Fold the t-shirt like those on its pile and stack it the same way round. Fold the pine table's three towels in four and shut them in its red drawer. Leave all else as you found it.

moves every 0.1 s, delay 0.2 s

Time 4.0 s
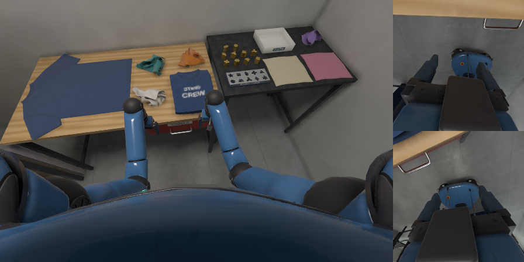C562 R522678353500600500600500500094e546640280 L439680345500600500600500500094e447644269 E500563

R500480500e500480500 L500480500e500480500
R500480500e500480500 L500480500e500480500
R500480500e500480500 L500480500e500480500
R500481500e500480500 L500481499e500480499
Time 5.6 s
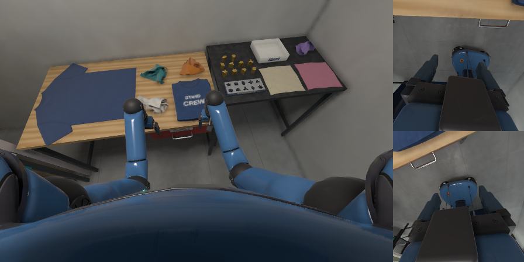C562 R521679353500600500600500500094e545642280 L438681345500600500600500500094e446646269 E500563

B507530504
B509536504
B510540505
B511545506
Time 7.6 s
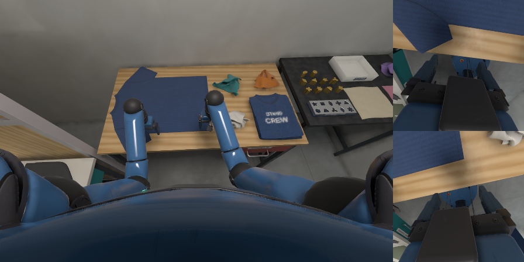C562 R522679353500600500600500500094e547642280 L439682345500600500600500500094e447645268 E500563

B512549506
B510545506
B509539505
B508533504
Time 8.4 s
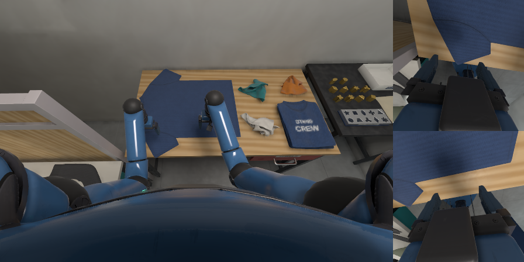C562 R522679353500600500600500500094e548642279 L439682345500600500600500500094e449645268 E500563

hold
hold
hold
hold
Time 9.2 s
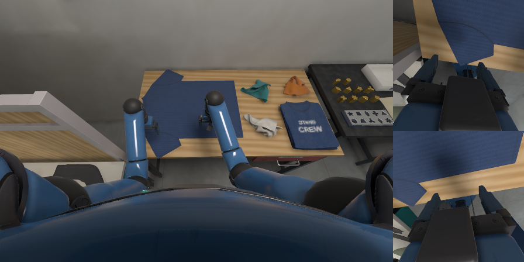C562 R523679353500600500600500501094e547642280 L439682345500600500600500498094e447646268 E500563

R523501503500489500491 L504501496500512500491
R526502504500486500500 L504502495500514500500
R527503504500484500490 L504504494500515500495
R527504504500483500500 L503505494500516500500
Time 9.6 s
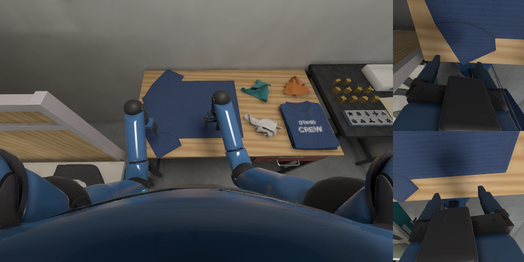C562 R532680354500600500598500518085e549642280 L440682343500600500598500481085e447646267 E500563

R527506504500483499496 L503506495500516500496
R526507504500484499500 L503506495500516500500
R524507504500484500495 L504507494500516500496
R523508504500483500500 L504508495500516500500
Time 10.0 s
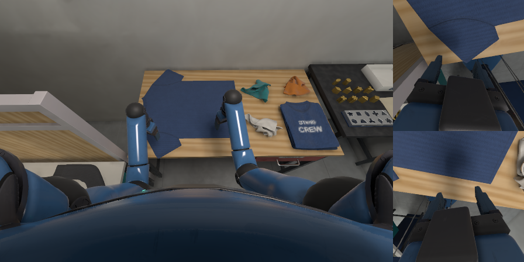C562 R545683356500600500589500546071e553642279 L442685340500600500589500454072e448646264 E500563

R523508504500483500496 L504509495500516500495
R521509504501484499500 L503510495500516500500
R520510504501484499496 L503511495500516500496
R519511503500483500500 L504511495500516500500
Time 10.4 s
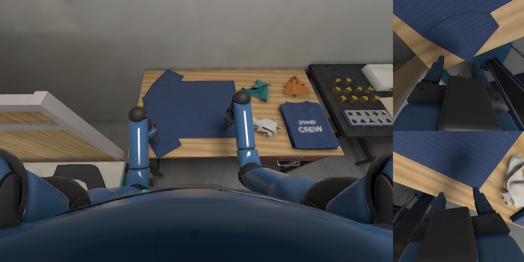C562 R554686358500600500576500565067e556642280 L443689338500600500577500436067e448647261 E500563

R518511503500483500495 L504511495500516500495
R516511503500484500500 L503511495500516500500
R515512503500484500496 L503512495500516500496
R514513503500483499500 L504512495500516500500
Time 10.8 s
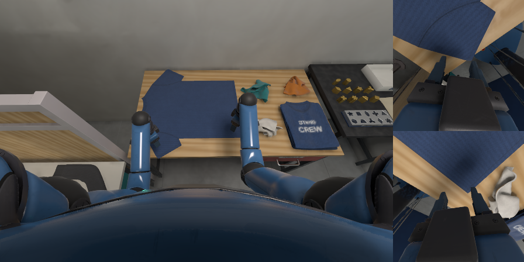C562 R562691360500600500557500582058e558642280 L445694336500600500558500419058e449647258 E500563

R514513503501483499497 L504513496501516500497
R512514503500484500500 L503513495500516500500
R511515502500484500497 L503514495500516500500
R510518503501483500500 L504516496500516500500
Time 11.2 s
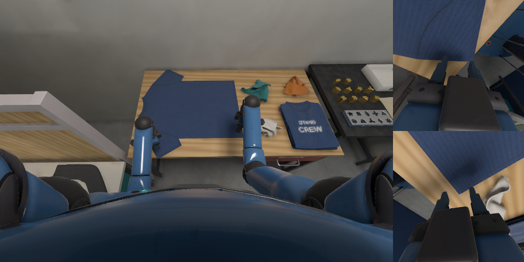C562 R568698361500600499534501594051e560641282 L447700334500600500536500407051e449647255 E500563

R509522502500484500500 L504518496500516500496
R507522502500486500500 L503518496500515500500
R506520501500487500500 L502516497500513500500
R504515501500490500500 L501513498501509500500
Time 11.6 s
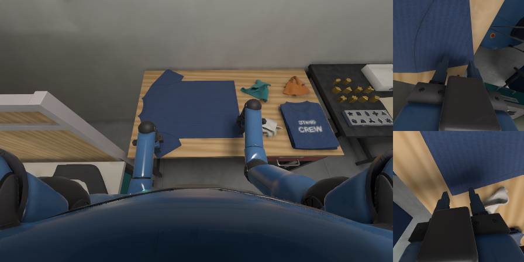C562 R572708362500600499507501600048e561641283 L448709332500600499510499400047e449647253 E500563

R502510501501494500497 L501509498501506500500
R501505500501497500500 L501504499500503500500
hold
L500499500
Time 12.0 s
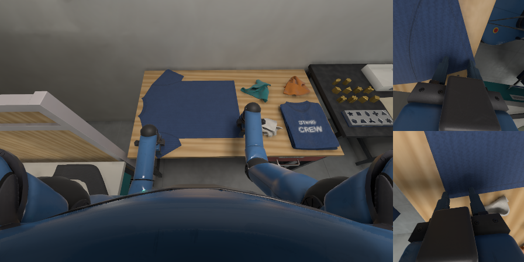C562 R573712362500600500499500600045e562640284 L449712332500600500502500400047e449648252 E500563

hold
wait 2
R500501500 L500501500
R500503500 L500504500
R501504501 L500506501
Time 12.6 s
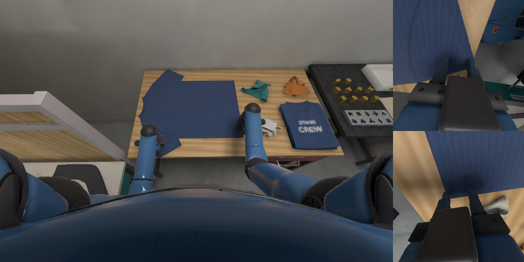C562 R573712362500600500499500600045e562640284 L449713332500600500502500400047e449648252 E500563

R501503501 L500506502
R501502500 L500506501
R501503500 L500506501
L500505501
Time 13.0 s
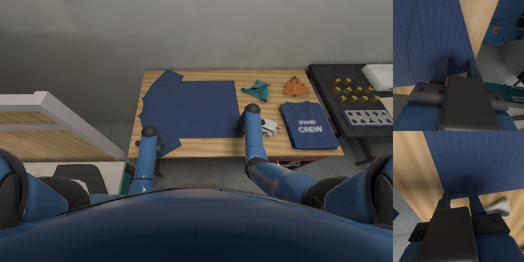C562 R574714362500600500499500600045e562640285 L449715332500600500502500400047e449647253 E500563

R500501500 L500503500
hold
L500500499500501500497
R500501500 L500501499500501500508
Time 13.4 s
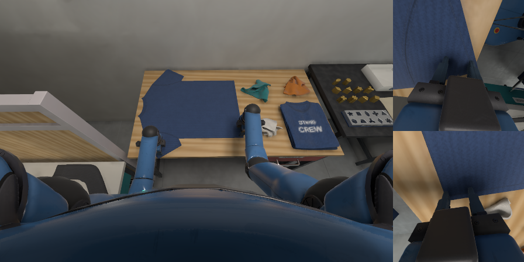C562 R574715363500600500499500600045e562640285 L449717333500600500502500400047e449647253 E500563

hold
L500501500
R500500500
hold
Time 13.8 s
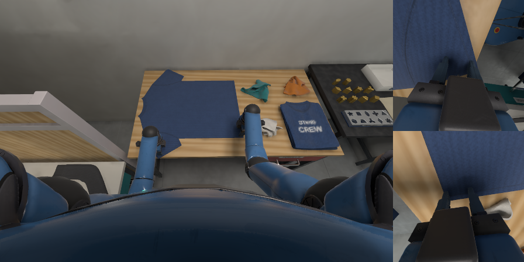C562 R574715363500600500499500600045e562640285 L449717333500600500501500400045e449647253 E500563

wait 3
R500501500
R500503500
R500503500 L500502500
R500503500
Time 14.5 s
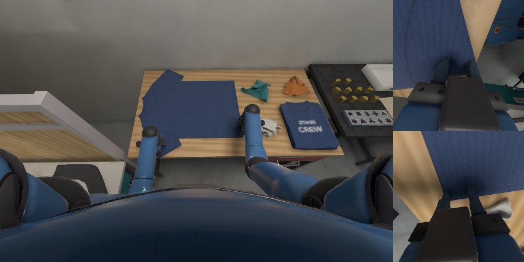C562 R574715363500600500499500600045e562640285 L449717333500600500501500400045e449647254 E500563

R500503499
R500503500
R500502500
hold
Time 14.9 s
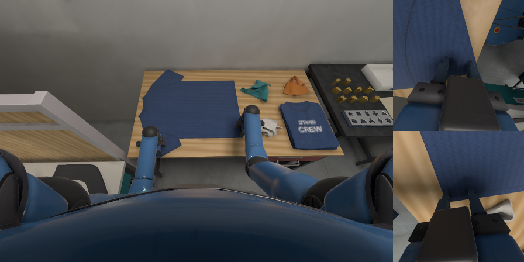C562 R574717363500600500499500600045e562640286 L449717333500600500501500400045e449647254 E500563

R500502500
hold
hold
L500503500
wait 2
L500502500
R500503500
R500503500500500500493 L500502500500500500493
hold
R500502500
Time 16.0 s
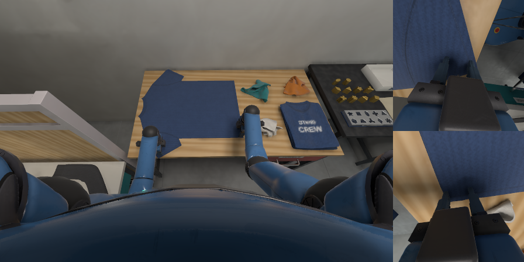C562 R574717363500600500499500600045e562640286 L449717333500600500501500400045e449647254 E500563

L500503500
hold
L500502499
R499502499499500500494 L500502500500500500494
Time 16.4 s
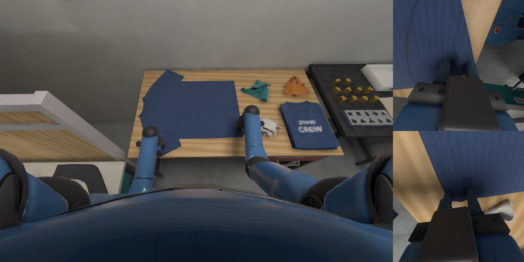C562 R574717363500600501499499600038e562640286 L449717333500600500501500400038e449647254 E500563

hold
R500503500
hold
R500502499500500500494 L500503500500500500494
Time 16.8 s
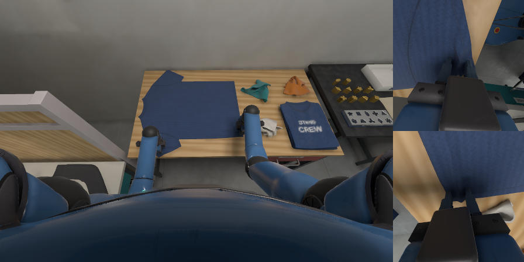C562 R574717363500600500499500600033e562640286 L449717333500600500501500400033e449648254 E500563

hold
L500502500
hold
R500502500499500500495 L500502500500499500494
hold
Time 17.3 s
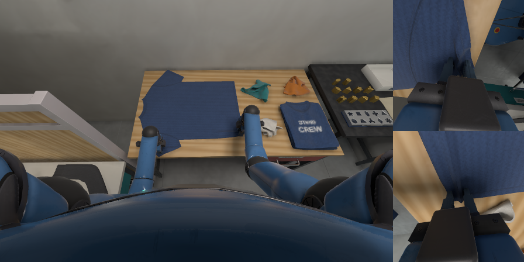C562 R574717363500600500499500600027e562640286 L449717333500600500501500400027e449647254 E500563

R500502499500500500500
hold
R500503500500500500493 L500503499500500500494
hold
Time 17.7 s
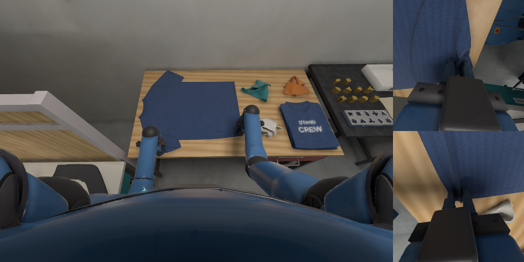C562 R574717363500600500499500600022e562640286 L449717333500600500502500400021e449647254 E500563

L500502500
hold
R500502499499500500494 L500502500499500500494
R500503499 L500503500
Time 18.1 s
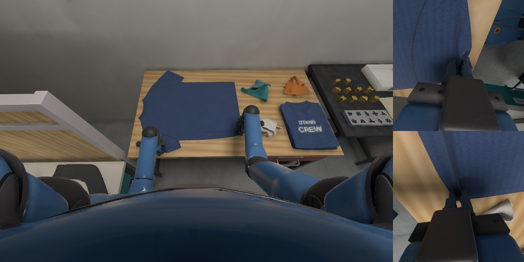C562 R574717363500600501499499600016e562640286 L449717333500600500502500400016e449648254 E500563

hold
L500502499
R500503499500500500496 L500502499500500500496
hold
R500502499 L500503500
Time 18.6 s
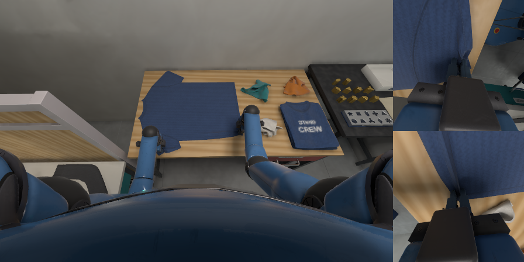C562 R574717363500600500499500600006e562640286 L449717333500600500502500400005e449647254 E500563

hold
hold
L500502500
hold
hold
hold
L500503500
hold
L500502500
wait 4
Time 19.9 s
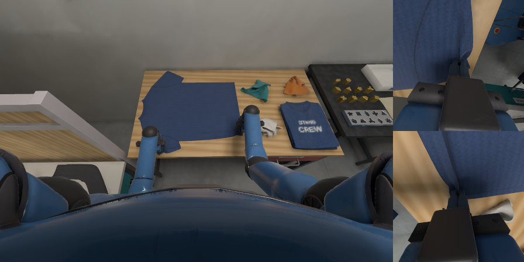C562 R574717363500600501499500600006e562640286 L449717333500600500502500400005e449648254 E500563

hold
L500503500
R500503499
L500502500
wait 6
L500503500
R500502499
L500502500
hold
R499503499
hold
L500503500
R500502499
hold
R500503500
L500502500
hold
L500503500
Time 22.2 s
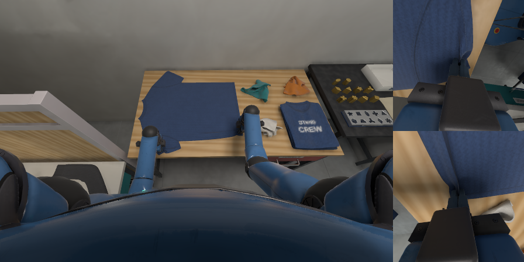C562 R574717363500600500499500600006e562640286 L449717333500600500502500400005e449648254 E500563

R500502499
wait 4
R500503500 L500502500
hold
hold
L500503500
R500502499
hold
R500503500499500500490
hold
R499502500500500500500
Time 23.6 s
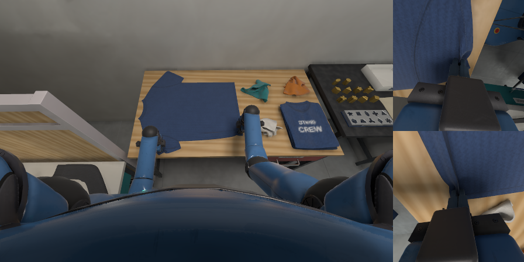C562 R574717363500600500499500600006e562640286 L449717333500600500502500400005e449647254 E500563

L500502500
hold
R500503499
L500503500
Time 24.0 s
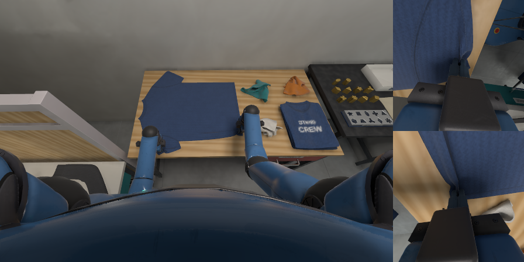C562 R574717363500600500499500600005e562640286 L449717333500600500502500400005e449647254 E500563

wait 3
R500500498 L500499498
R500498497 L500496497
R500495495 L500492496500501500500
R500493493 L500489494
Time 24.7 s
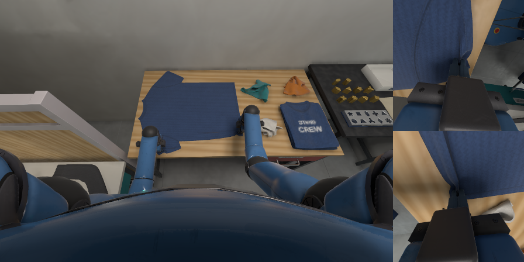C562 R574717362500600500499500600005e562640285 L449716332500600500502500400005e449648253 E500563

R500495491 L500491491
R500498489 L500494488
R500499487 L500496487
R500499486 L500497487
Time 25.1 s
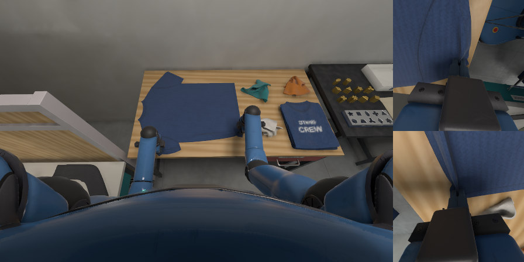C562 R574715358500600500499500600005e562642280 L449713328500600500501500400005e449648248 E500563

R501500486 L500498486
R501500485 L500498485
R500500483 L500498483
R500500482 L500498482
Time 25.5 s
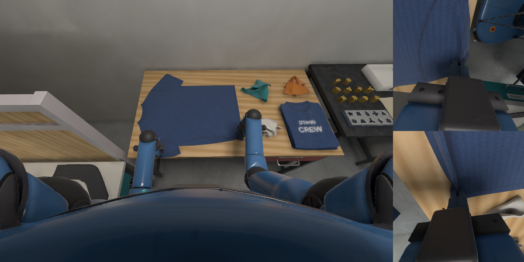C562 R574714353500600500499500600005e561644274 L449712323500600500501500400005e449647242 E500563

R500499481 L501498481
R500499480 L501499480
R501500478 L500499480
R501500477 L500499479
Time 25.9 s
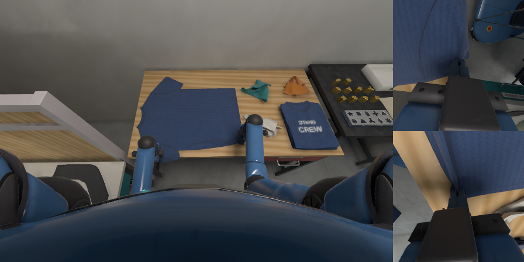C562 R574714345500600500499500600005e560646265 L449711315500600500501500400005e449646234 E500563

R500500476 L500499477
R500500476 L500499476
R501500477 L500500477
R501500479 L500500479
